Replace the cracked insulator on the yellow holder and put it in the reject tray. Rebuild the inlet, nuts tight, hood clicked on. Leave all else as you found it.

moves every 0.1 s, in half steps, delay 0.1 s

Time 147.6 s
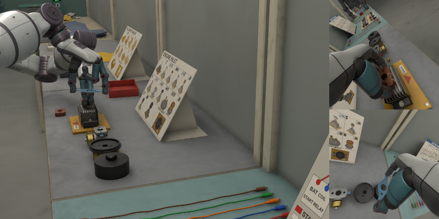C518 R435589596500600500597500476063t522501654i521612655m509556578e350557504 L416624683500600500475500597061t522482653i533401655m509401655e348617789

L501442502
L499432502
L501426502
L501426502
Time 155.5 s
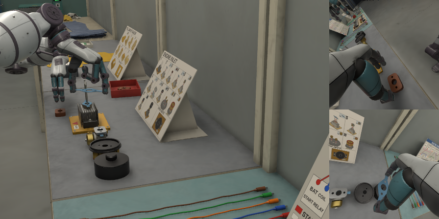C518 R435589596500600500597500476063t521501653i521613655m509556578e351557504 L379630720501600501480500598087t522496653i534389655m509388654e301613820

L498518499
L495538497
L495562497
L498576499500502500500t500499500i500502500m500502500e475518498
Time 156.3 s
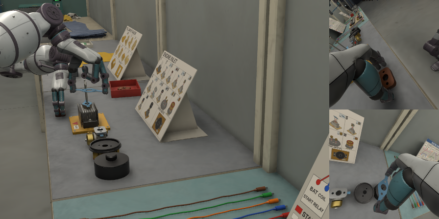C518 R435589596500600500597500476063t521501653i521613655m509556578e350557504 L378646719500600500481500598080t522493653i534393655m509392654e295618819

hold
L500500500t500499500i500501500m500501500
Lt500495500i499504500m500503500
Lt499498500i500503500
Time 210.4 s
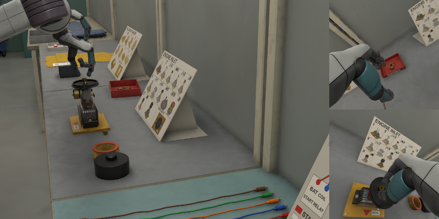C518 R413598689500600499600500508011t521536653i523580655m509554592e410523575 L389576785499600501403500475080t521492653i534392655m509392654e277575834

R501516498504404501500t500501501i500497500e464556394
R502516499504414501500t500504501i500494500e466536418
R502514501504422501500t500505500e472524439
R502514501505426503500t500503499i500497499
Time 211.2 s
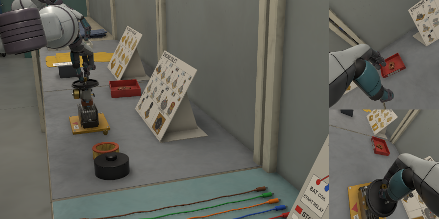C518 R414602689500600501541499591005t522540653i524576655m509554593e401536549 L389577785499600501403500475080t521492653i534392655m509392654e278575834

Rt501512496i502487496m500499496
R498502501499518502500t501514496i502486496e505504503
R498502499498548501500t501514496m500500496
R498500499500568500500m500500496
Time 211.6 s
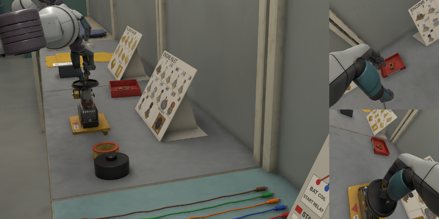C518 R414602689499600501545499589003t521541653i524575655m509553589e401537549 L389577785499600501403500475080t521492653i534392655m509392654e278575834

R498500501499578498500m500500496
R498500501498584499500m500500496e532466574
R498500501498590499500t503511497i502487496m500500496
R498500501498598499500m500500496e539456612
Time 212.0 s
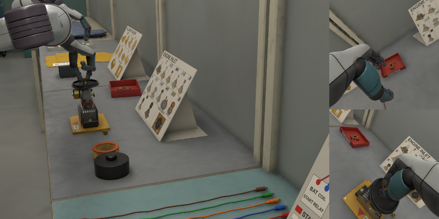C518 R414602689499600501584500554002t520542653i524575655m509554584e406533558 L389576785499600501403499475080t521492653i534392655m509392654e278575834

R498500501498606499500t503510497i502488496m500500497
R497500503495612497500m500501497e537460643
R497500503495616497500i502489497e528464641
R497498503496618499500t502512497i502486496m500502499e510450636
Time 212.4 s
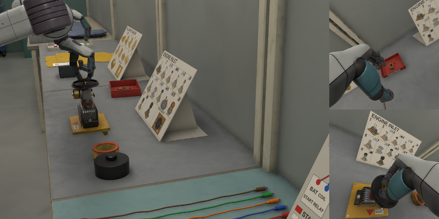C518 R413603689499600503598501482003t522542653i524575655m509554580e413526582 L389577785499600501403499475080t521492653i534392655m509392654e278575834

R499498502494622500500e505460623
R499498502494624500500t502512496i502485495
R499498504496624501500t502511497i502487496e508508572
R501498504498624501500t502510497i502488496
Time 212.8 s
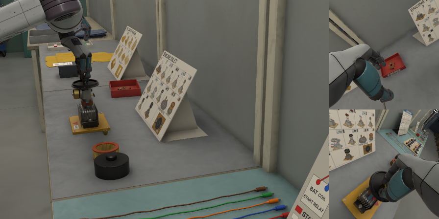C518 R413602689501600501549501413004t522542653i524575655m509556579e415521605 L389576785499600501403499475080t521492653i534392655m509392654e278575834

R501498502498624501500e505510526
R501498502499624502500
R501498502499624502500t502511497i502486496e503510479
R502500501501624502500t501512496i502485495
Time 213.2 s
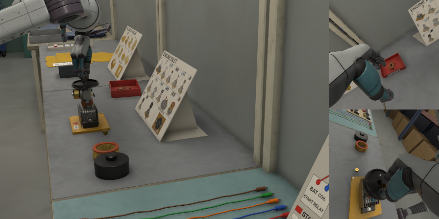C518 R413602689502600500463500407004t522542653i524576655m509556579e417523609 L389576785499600501403500475080t521492653i534392655m509392654e278575834

R502498501501624502500e496504435
R502498499502626501500
R502498499502626501500i502486496e482496397
R502498499502624501500
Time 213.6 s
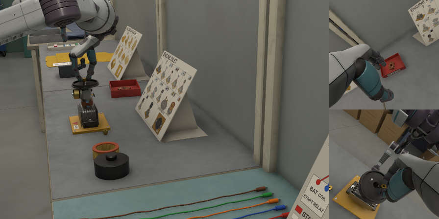C518 R414603689501600498404500471004t522541653i524575655m509556579e416524597 L389577785499600501403500475080t521492653i534392655m509392654e278575834

R502498499502624501500
R502498499504624499500e452478380
R501498498504622499500
R499498498506616498500t501509498i501491498e436444411
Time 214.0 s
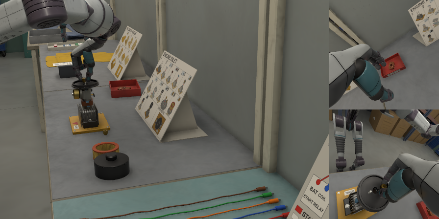C518 R414603689500600497417501556004t522541653i524575655m509556579e409521575 L389577785499600501403500475080t521492653i534392655m509392654e278575834

R499498498506598498500t500502500i500498500
R499498498504584499500t501500500i500501500
R500500500504574499500t501499500
R500498500504548499500i500501499
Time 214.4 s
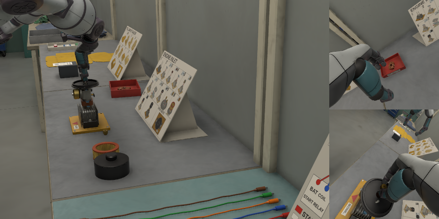C518 R414602689499600499476501597006t521540653i524576655m509556579e397507564 L389576785499600501403500475080t521492653i534392655m509392654e278575834

Rt501499500
R502500499499504498500t501497500i500503500
hold
Rt500499499m500500501
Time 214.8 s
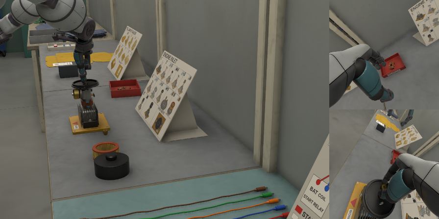C518 R414602689499600500497500600009t522538653i524577655m509556579e391497565 L389576785499600501403500475080t521492653i534392655m509392654e278575834

R500498500500496500500t499500500i499501500m500499506
R500494500500472500500i499501500m500498509
R500490500500442500500m500498509
R504490499501426502500t500499500m500500506
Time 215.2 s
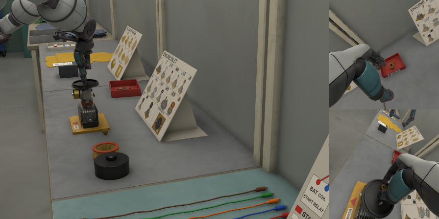C518 R413602689500600500489500599010t521537653i523580655m509555585e393501564 L389576785499600501403500475080t521492653i534392655m509392654e278575834

R506486500501410502500e557578529
R503480503501392502500m500500503e560560565
R500482506499378502500m499500503e562546596
R498492507499376502500e556534614
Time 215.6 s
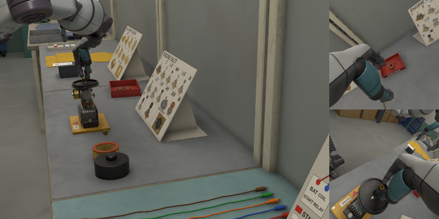C518 R414598689500600501432500573011t521536653i523580655m509554591e404517568 L389576784499600501403499475080t521492653i534392655m509392654e278575834

R499500504496376501500e546522622
R499502502496376501500
R499498504496374501500e526506615
R499498504496374499500
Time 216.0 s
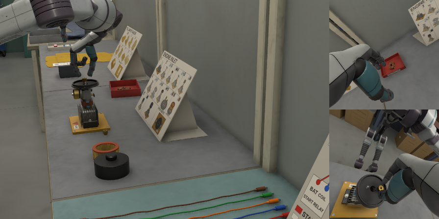C518 R414598689500600501400500493011t521536653i523580655m508554593e414524590 L389577785499600501403499475080t521492653i534392655m509392654e278575834

R497498503495376497500e507488589
R496500501495376497500
R496498501498376499500e499490546
R498500501498376499500
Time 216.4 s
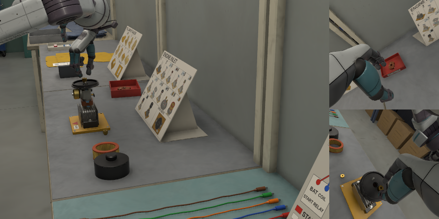C518 R414597689500600501444500417011t521536653i523580655m508554593e416523606 L389577785499600501403499475080t521492653i534392655m509392654e278575834

R498498499497376497500e497490503
R498500499499376496500e493484481
R498500499499376498500
R497498497499376498500e491494432
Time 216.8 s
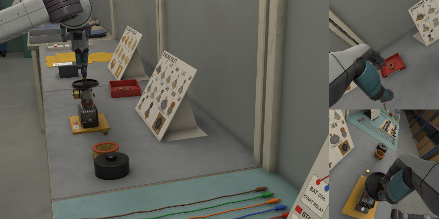C518 R413598689500600500529500404011t521536653i523580655m508554593e416522607 L389577785499600501403499475080t521492653i534392655m509392654e278575834

R499500496501374498500e484496407
R499498498502374499500
R499500498502380499500e477520370
R499498498504386499500
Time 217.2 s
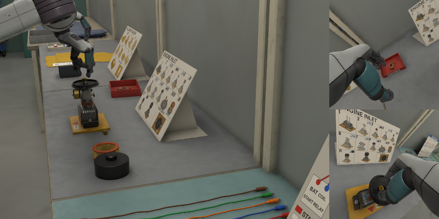C518 R413598689500600499593500464011t521536653i523580655m508554593e413522589 L389577785499600501403500475080t521492653i534392655m509392654e278575834

R499502498504392501500
R501510498504398501500e462550376
R501518498504404501500t500501500i500499500e462548392
R502516499504412501500t500504500i500496500e463532414
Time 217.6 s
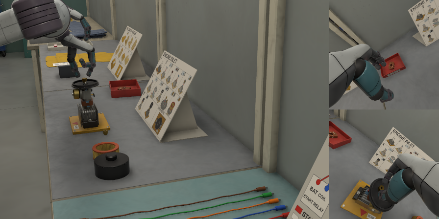C518 R413598689500600499592501540011t521536653i523580655m508554593e407529564 L389576785499600501403500475080t521492653i534392655m509392654e277575834

R502514499504420501500t500505500i500495500e470530433
R502512499505426503500t500505500e477528450
R502512499505440503500t500502499i500497499
R502506499504468501500t500505498i501493497m500500497
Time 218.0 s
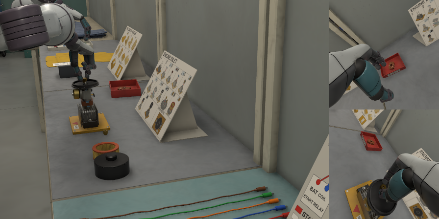C518 R413601689500600499554501584006t521540653i523577655m508554593e402535551 L389576785499600501403500475080t521492653i534392655m509392654e278575834

Rt501510497i502488496m501499496
Rt501512496i502488496
Rt501509497i502490497m500500496
Rt500504499i501495499m500500496
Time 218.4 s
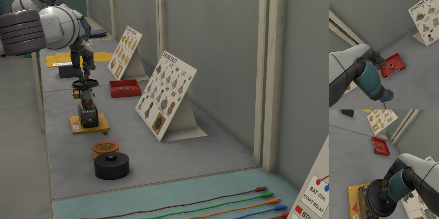C518 R414602689500600501541499591003t522541652i524575654m509554590e401537549 L389577785499600501403499475080t521492653i534392655m509392654e278575834

Rt500503499i500496499m500500496
Rm500500496
Rm500500496
Rm500500496
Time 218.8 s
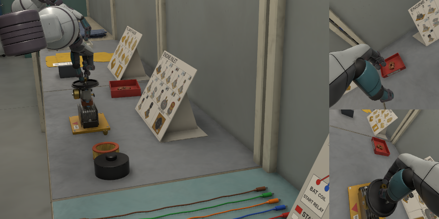C518 R414602689500600501541499591004t521541652i524576654m509554585e401537549 L389577785499600501403499475080t521492653i534392655m509392654e278575834

hold
Rm500501498
R499500498498502501500
R498500499498526501500e506502509
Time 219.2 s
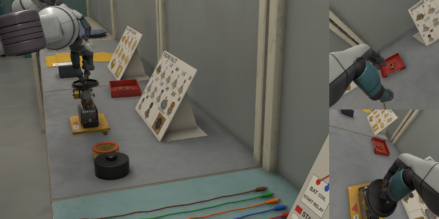C518 R414602689500600501541499591004t521541652i524576654m509554581e401537549 L389577785499600501403499475080t521492653i534392655m509392654e278575834

R498500501500556500500t501503500
R498500501500572500500t501504499i501493498m500501499
R498498499499580498500t502506499i501492498
R499500498499586498500t501507498i501490497e530464577
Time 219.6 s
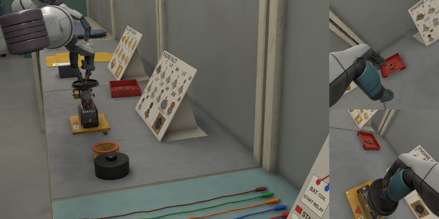C518 R413602689499600501568500573004t521541652i524576654m509555580e403537553 L389576785499600501403499475080t521492653i534392655m509392654e278575834

R500500500498592499500t501508498i502488497
R498498501498600499500t501510497i502487496
R498498501495608497500e541460636
R498498501495614497500
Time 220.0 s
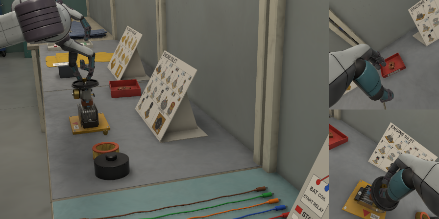C518 R413602689499600502599501516004t522542652i524576655m509556579e410530570 L389577785499600501403499475080t521492653i534392655m509392654e278575834

R498498501495616497500m500500499e521456639
R498498501496620499500e507448630
R498496501496622499500e504466613
R498498501494624500500
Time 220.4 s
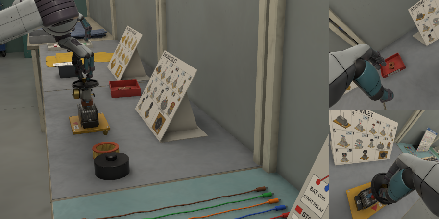C518 R413603689500600503578501438004t522542652i524576654m509556578e415522597 L389577785499600501403499475080t521492653i534392655m509392654e278575834

R498498501496624501500e508510564
R498498501496624501500
R498498501498624501500e504510515
R498498501499624502500
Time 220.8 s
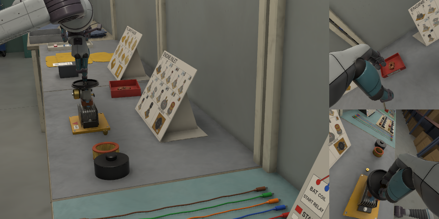C518 R414603689502600501500501400004t522542652i524575654m509556578e417523609 L389577785499600501403499475080t521492653i534392655m509392654e278575834

R500498500501624502500e502510467
R500498500501624502500
R500498500501622502500e494504429
R500498500502622501500
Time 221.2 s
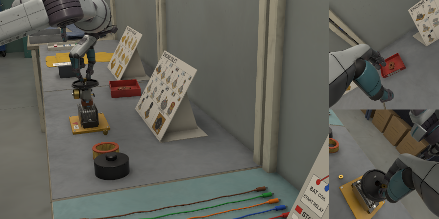C518 R414602689501600499421500438004t523542652i524575654m509556578e417525604 L389577785499600501403500475080t521492653i534392655m509392654e278575834

R500498500502622501500e481500395
R502498499502622501500
R502498499502622499500e461486382
R500498500504622499500e449472383
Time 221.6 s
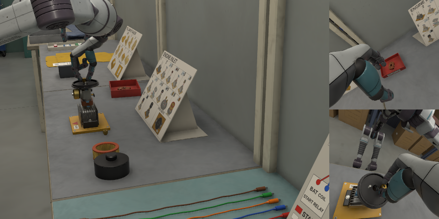C518 R414602689500600498403500522004t523541652i524575654m509556578e413524584 L389576785499600501403500475080t521492653i534392655m509392654e278575834

R499498498504620499500
R499498498504608499500t500506499i501494499
R499498498504590499500t501500500i500501500e441432449
R500498500503576497500t501500500
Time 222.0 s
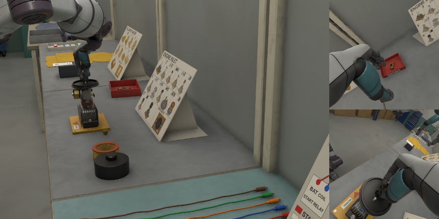C518 R414602689498600498453501588004t522541652i524575654m509556578e402515565 L389576785499600501403500475080t521492653i534392655m509392654e277575834

R500498500503564495500t501499500
R499500498501538498500i500501500
hold
R501502498499502498500
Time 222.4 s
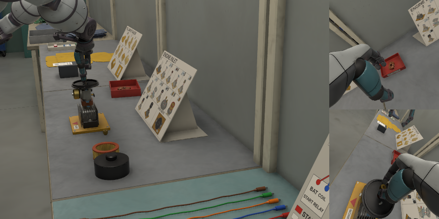C518 R414602689498600501496499600007t522539653i524576654m509556578e392499564 L389576785499600501403500475080t521492653i534392655m509392654e278575834

Rt500500499
hold
R498500501499492498500
R498496501500466500500
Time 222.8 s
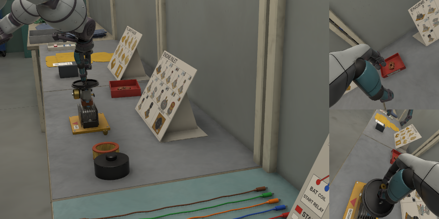C518 R414602689499600500498499600008t523539652i524578655m509556578e391498564 L389577785499600501403499475080t521492653i534392655m509392654e278575834

R500490500500440500500
R506490498501426502500
R504486501501410502500t500499501i500501500m500499504e556576533
R501482502499394502500t499498501i499501500m500499507e559558567
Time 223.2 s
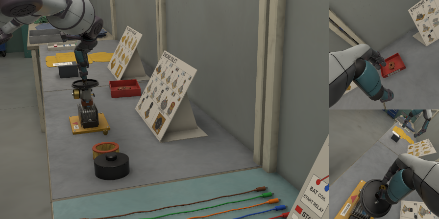C518 R414600689500600500462500593008t522539652i524578655m509556578e399513562 L389576785499600501403500475080t521492653i534392655m509392654e278575834

R499484504498382501500i499502500m500501508e558540597
R500492506498378501500m500500505e554530614
R500498506497376503500e547520624
R499500502496374501500t500499500m500500503
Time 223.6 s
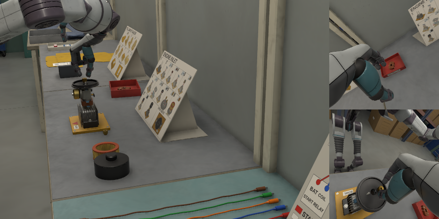C518 R414597689501600501407500537010t522537653i523580655m509556586e410523578 L389577785499600501403499475080t521492653i534392655m509392654e278575834

R499500502496374501500e526504615
R499500502496376499500m500500503
R497500503495376497500m499500503e508492589
R496500501495376497500
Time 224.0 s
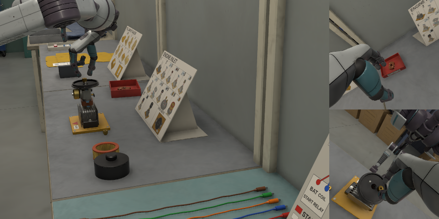C518 R414597689499600501413500450011t522536653i523580655m509555589e416525599 L389576785499600501403499475080t521492653i534392655m509392654e278575834

R496498501496378499500m500500502e498486550
R498500501498382499500e486456533
R498498499497384497500m500499501e482450511
R498496499499380496500e486468487
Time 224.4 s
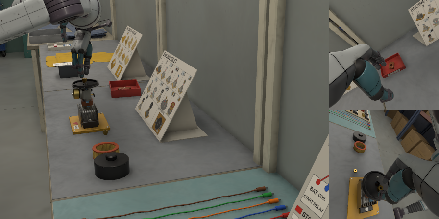C518 R413598689499600501483500401011t522536653i523580655m509555592e416521609 L389577785499600501403499475080t521492653i534392655m509392654e278575834

R497500497499378498500
R499500496499376498500e490490437
R501500496501376498500
R499498498502376499500e483506387
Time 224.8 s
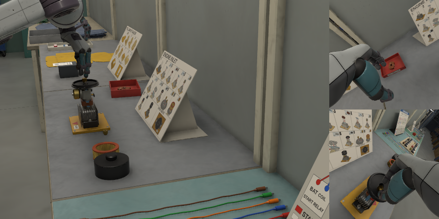C518 R413598689500600500565500424011t522536653i523580655m508554593e414517602 L389577785499600501403500475080t521492653i534392655m509392654e278575834

R499498496502380499500
R499498498502386499500e479546363
R499502498504394499500
R501510498504400501500
